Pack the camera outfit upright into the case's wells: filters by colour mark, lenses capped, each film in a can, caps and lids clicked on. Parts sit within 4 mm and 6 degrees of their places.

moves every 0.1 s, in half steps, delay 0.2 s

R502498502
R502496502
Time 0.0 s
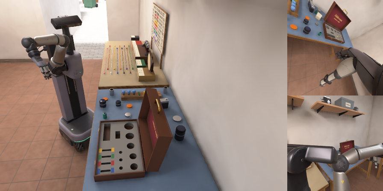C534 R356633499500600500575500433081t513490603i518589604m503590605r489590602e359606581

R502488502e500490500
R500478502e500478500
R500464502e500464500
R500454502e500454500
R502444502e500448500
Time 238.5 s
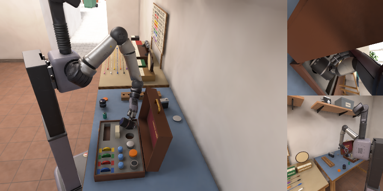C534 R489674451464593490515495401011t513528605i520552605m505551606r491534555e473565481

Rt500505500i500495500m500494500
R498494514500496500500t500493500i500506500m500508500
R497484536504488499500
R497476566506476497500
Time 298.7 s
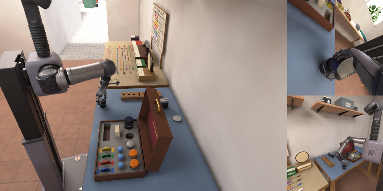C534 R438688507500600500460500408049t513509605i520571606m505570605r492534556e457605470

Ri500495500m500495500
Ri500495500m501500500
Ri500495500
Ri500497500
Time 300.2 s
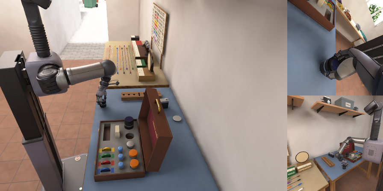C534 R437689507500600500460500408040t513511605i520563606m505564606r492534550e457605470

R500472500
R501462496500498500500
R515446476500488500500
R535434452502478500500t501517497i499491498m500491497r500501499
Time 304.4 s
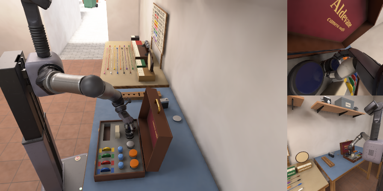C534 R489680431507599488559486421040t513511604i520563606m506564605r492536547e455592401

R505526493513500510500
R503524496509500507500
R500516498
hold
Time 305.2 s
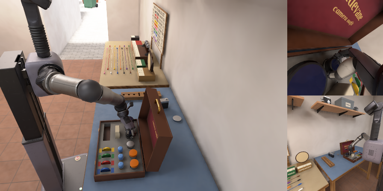C534 R490687430499600499560500420040t513511604i520563606m506564605r492536547e453595397

R499496504
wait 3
Rt501516498i499492499m500492498
R498496502t500506500i499497500m500497500
Rt500499500i500501500m500501500
Rt500498500i500502500m500502500
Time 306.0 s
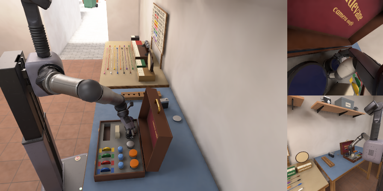C534 R491687430499600499560500420040t513511605i520563606m506564605r492536547e453595397

Rt500497500i500503500m500503500
Rt500496500i500504500m500504500
Rt500495500i500508500m500507500r500499504
Rt500498500
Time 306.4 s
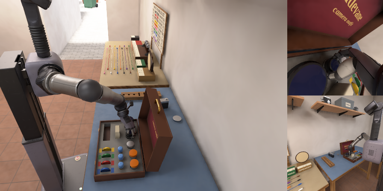C534 R490686430499600499560500420046t513507605i520566606m506567606r492536547e453595397

Rr500499505
R498496502t500501500r500499504
R498486502r500499504
R498472502
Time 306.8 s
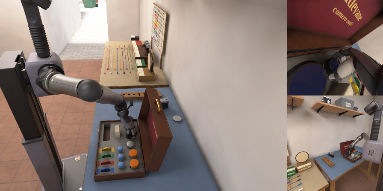C534 R490686430499600499560500420056t513505605i520573606m506573606r492534552e453595397

R498456502
R500442500
R503420492
R506402485502500500500
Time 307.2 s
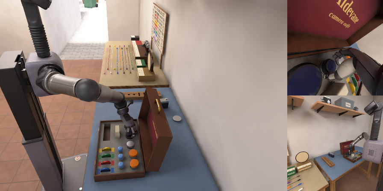C534 R490681430499600499560500420055t512505605i520573606m506573606r492534555e452593395

R513384479504500499500e441492440
R519374478506500499500
R525368481
R526366483504502501500
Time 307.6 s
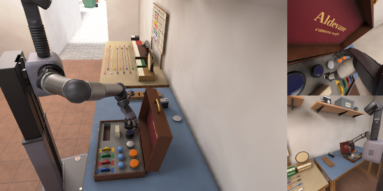C534 R492664428499600501560501420055t513505605i520573606m506573606r492534555e444590388

R528366490502504500500
R529366492500508500500
R538368499498512500500
R550374505496516499500
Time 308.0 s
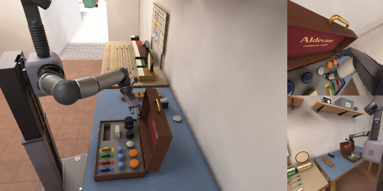C534 R497641425499600503559503419055t513505605i520573606m506573606r492534555e437588382

R568384507494518499500
R580396506494518499500
R582416505496516497500
R572434503498514498500
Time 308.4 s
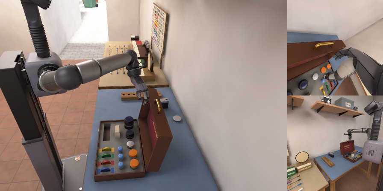C534 R506620424500600501551501414055t513505605i520573606m506573606r492534555e439577390

R548460502
hold
hold
hold
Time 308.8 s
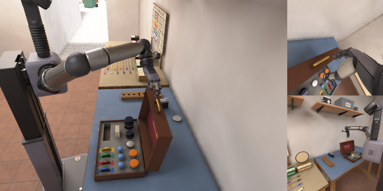C534 R518609425500600500544500410055t513505605i520573606m506573606r492534555e445570402

hold
B501500501
B510500509
B525501524
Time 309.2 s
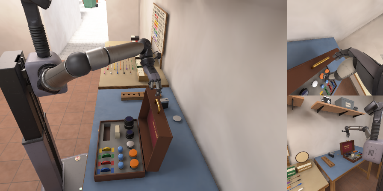C534 R518609425500600500544500410055t513505605i520573606m506573606r492534555e445570403

B540502540
B549503549
B551503550
B544502542
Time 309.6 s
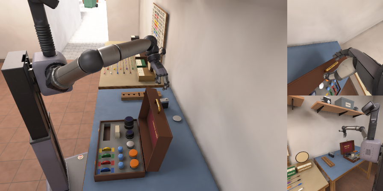C534 R531609441501600500551500414055t513505605i520573606m506573606r492534555e457570411

B529501529
hold
hold
hold
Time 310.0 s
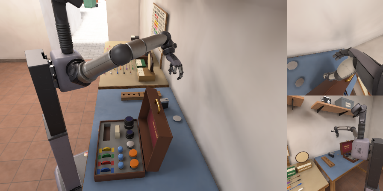C534 R549610467500600500560500420055t513505605i520573606m506573606r492534555e479570430

hold
hold
hold
hold
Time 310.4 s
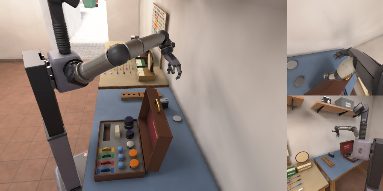C534 R547609465500600500560500420055t513505605i520573606m506573606r492534555e479570430

hold
hold
hold
hold
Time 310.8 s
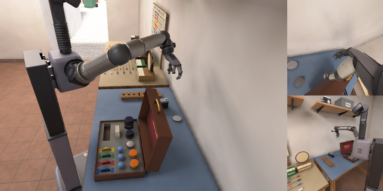C534 R547609466500600500560500420055t513505605i520573606m506573606r492534555e479570431

hold
Re486476512
Re475456525
Re465442536
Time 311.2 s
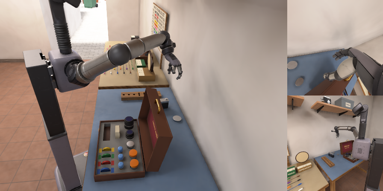C534 R547609466500600500560500420055t513505605i520573606m506573606r492534555e479570431

Re464442542
R498498502e463444550
Re462448556
Re464454562
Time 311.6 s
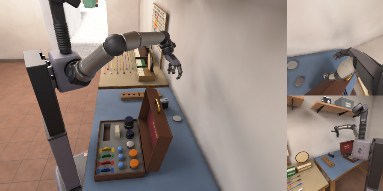C534 R547609466500600500560500420055t513505605i520573606m506573606r492534555e474562436

Re465460566
Re467466570
Re475478553
hold
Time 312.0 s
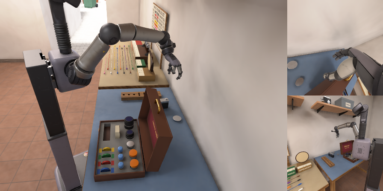C534 R547610466500600500560500420055t513505605i520573606m506573606r492534555e468553446

hold
hold
hold
hold
